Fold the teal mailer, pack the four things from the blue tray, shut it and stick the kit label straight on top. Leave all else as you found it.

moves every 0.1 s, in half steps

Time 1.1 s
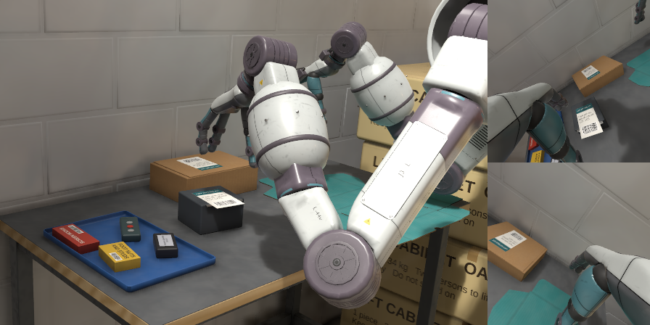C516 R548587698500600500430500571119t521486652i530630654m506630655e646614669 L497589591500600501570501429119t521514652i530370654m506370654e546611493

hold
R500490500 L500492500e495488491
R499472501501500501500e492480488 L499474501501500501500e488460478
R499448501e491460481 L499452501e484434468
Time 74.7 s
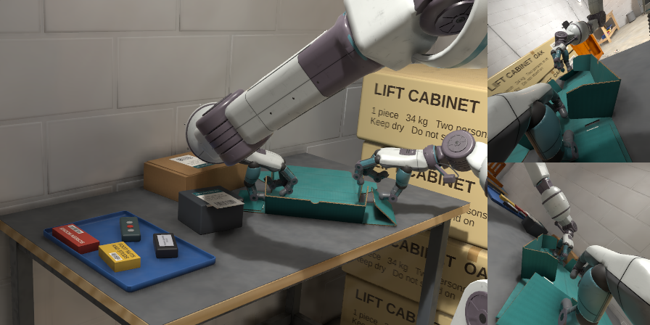C516 R590626650460586531414453519029t523524639i524592640m509554590e707605545 L528638660525596514404527491016t524467633i525416636m509446593e498567549

R470544509485502484500m500500497
R480548508484500480500t501503499i500498499
R487546507484498480500t501503499i500497499m500500498
R496542507486498483500t501503499i500497499m500500498
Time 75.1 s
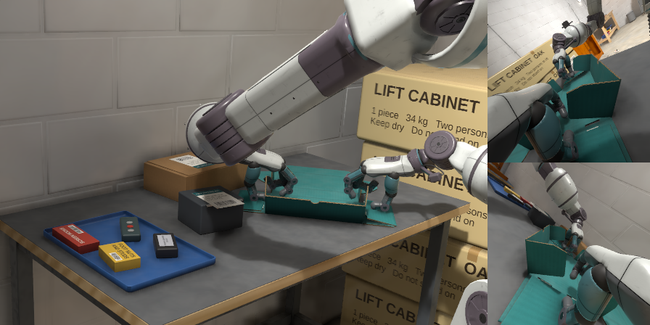C516 R587636651471593521409467523024t523527637i524589639m509554587e700604551 L528638660525596514404527491016t524467633i525416636m509446593e499566549

R498534504489498488500t501503499i501497498
R500528503t501502499i501497498
R500528503t501502499i501497498 Lt502503502
R499526501t501509496i502491495
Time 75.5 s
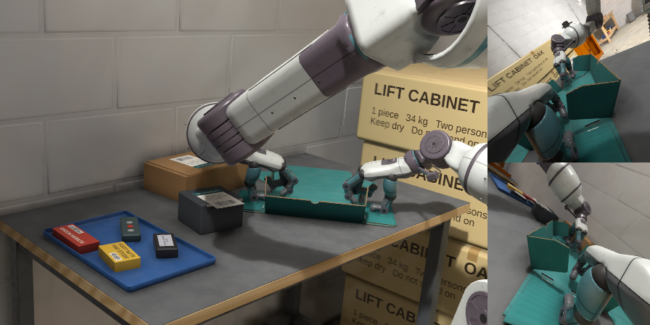C516 R588638651476595517407472524018t523532634i525585637m509554586e699603554 L528638660526596514404527491016t523468633i525416636m509446593e499566549

Rt501509496i501491495m500500499
Rt502509497i501492496m500501498 Lt503502502
Rt501499501i499505502m500500507
Rt502497502
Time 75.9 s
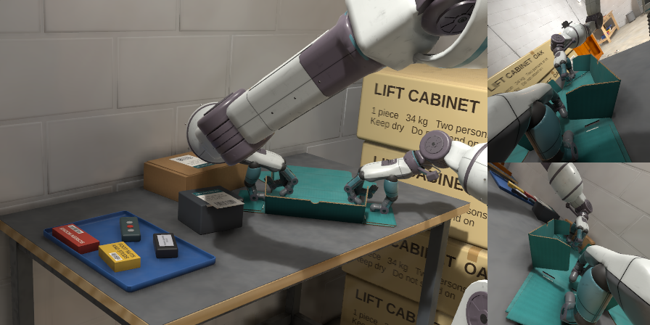C516 R588639651477596517407474524013t523534632i526580634m509554588e699604554 L528638660525596514404527491016t523468633i525416636m509446593e499566549

L503512500t503501502e499500499
L500506500500502494500
Rt503498502 L493504501499514496500
L484504501500524497500t503502501
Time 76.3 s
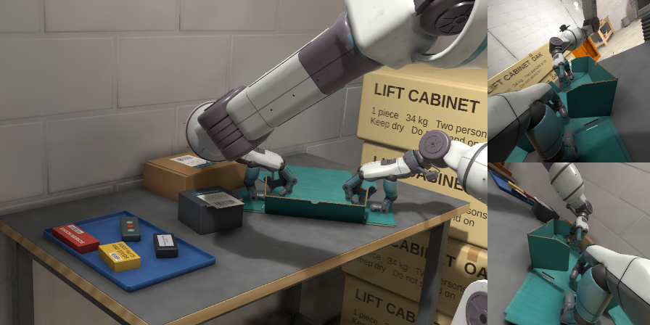C516 R588639651477596517407474524016t523533633i525584635m509554593e699604555 L527637660527596512404528497015t525467634i525416636m509446593e499565551

L479504506500520497500
Rt502498502 L479508506
L487514504
R496520498 L496520498t499503500
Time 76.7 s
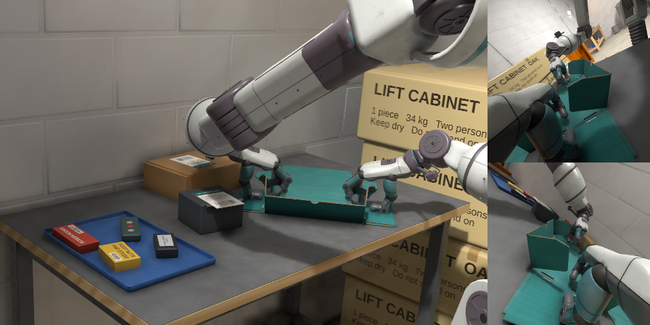C516 R588639651477596517407473524017t524532633i525584635m509554593e699603555 L524637660528595510404528503014t527466633i525416636m509446593e502562557

R506520497501496504500 L506522489499496499500
R514520495501492504500 L515520478499492499500t498504501
R523520495501488504500 L521520464499488496500t500503501
R531520495500484506500t501495502 L528518457500484494500t503502501
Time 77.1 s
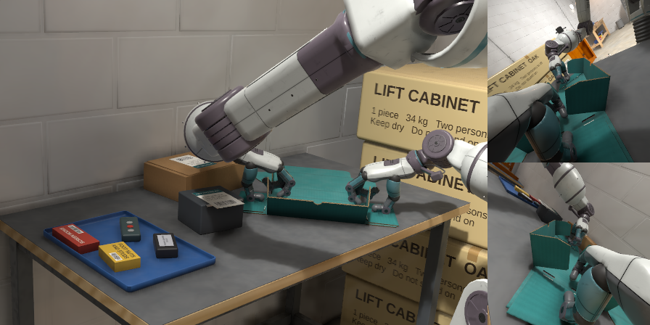C516 R590639650476596516405473518013t525536633i525584635m509554593e701602556 L526638656526596512404526497017t521468633i525416636m509446593e498565549

R537518498500482506500t501494502 L536518453500482494500
R537518501500480506500t500493502 L538518453500480494500t505502501e466534417
R535518505500480506500t500492502 L538516456499480493500t506501501
R531518510500478506500t500491502 L535516459499478493500t507501501
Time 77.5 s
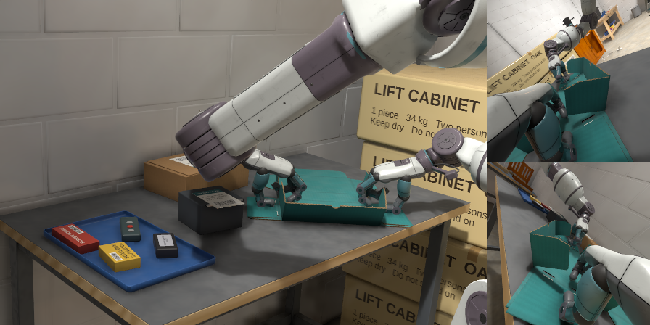C516 R597639650475596513404474506014t525535633i525584635m509554593e707599559 L533638648524596515405526485017t521469632i525416636m509446593e490570533

R529520514500478506500 L535516462499478493500
R528520515500480506500t499491502 L532516464500480494500t507501501
R523520516498480507500t498491502 L529516470502482493500t507501501
R521520519498482507500 L528516474502482493500t506500500
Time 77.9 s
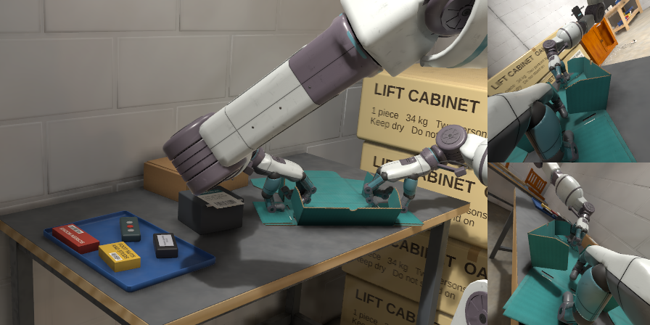C516 R601638652473596509404474493016t526533633i525584635m509554593e709595565 L538638641521596519407526473016t524468633i525416636m509446593e486573522

R518520519498484507500t497491502 L525516480499484493500
R514520517500486506500 L519516485499486493500t505501500
Rt496493501 L513516491
R505520509498494507500
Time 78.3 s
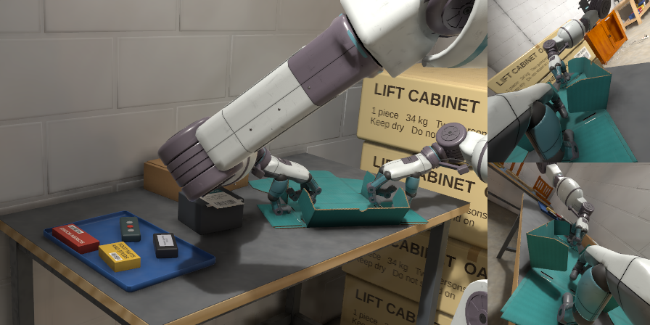C516 R603638654473596508404474487017t526531633i525584635m509554593e709593568 L541638639520596520410526466015t525467632i525416636m509446593e484574516

Rt495494500
Lt504502501
R504520504 L503516497
R503510500503502509500t495495500 L497506500506502495500
R502496496508504512500t495495499 L490494501510506493500
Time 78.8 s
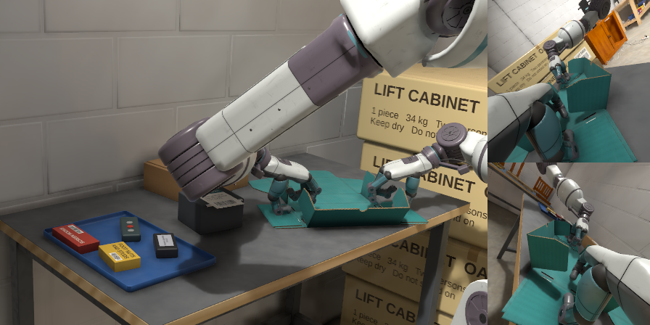C516 R603638653472596508404473488018t524531632i525584635m509554593e709594568 L541638639521596521410527467015t526467632i525416636m509446593e484574516

R506478495512500516500 L487478498517508492500
R510462499516494518500t500494501i500499500 L487462495520506492500t499502501e487496471
R518460499516492515500t502501502 L483460491520506495500t497500501
R524468499515494508500t503504502i500498500 L478468488514506500500t496499501i500502500
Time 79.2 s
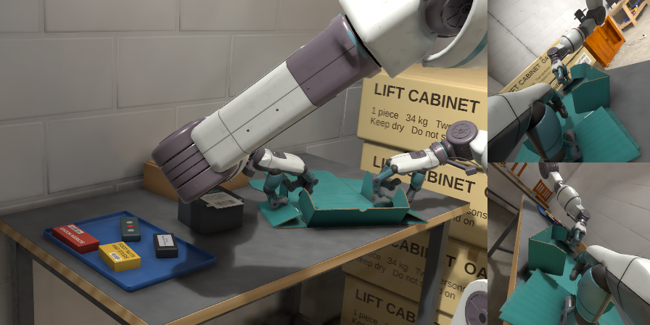C516 R604631653464592517407467483022t522526632i525584635m509554593e714595563 L538631639525592531409533475016t527468633i525416636m509446593e482573511

R532478503510494499500t502508501i500497500 L472480488508506506500t497500500i500501499
R535486505507494493500t501505500i500496500 L466486490504506510500t499496499i501504498m500500499
R538492508505494487500t501504500i501496500 L464490490500506511500t500490497i502510496m500500496
R539498507502494485500t501504500i501496500 L462496489497506514500t501488496i502511496
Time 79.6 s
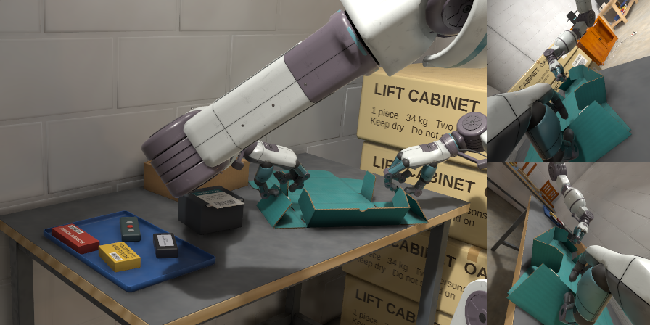C516 R611627655467592522407472477013t524533633i526580635m509554593e719591564 L531626637521592534406529481010t525464632i526421634m509446591e478569509

R537498507502498485500t500506500i500496500 L462500489495502515500t501489497i502510497m500500496
R537502507500502486500t500504500i500495500 L466504490494498514500m500500496
R530506505502502487500t500506500i500495500 L471506492495496513500t499509503i499496504m500500504
R527506505502502490500t500502500i501495500e510494499 L473508492497496511500t499507503i499497503
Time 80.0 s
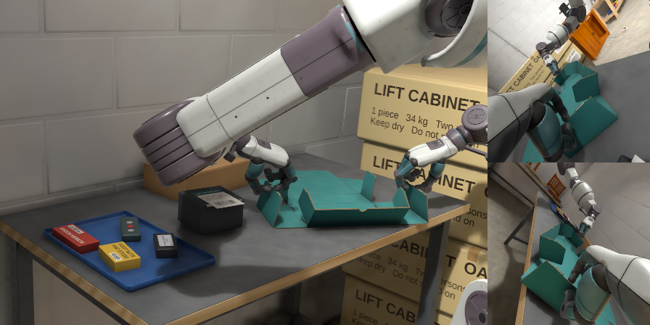C516 R619627656476594523405481476005t524539633i527574635m509554593e724588566 L524626636511594532404518480000t525455630i528429632m509446587e475565508

R518510505500502492500t500502500i501496500 L482510495t500497500i501506500m500500502
R510510502500502494500t500503500i501495500 L490510498498498504500t501489496i502511495m500500496
R506508500500502494500t500504500i500495500 L496508498497500506500t499501501i499498502m500500501
Rt500505500i500495500 L499506499497500506500t499503503i499496504
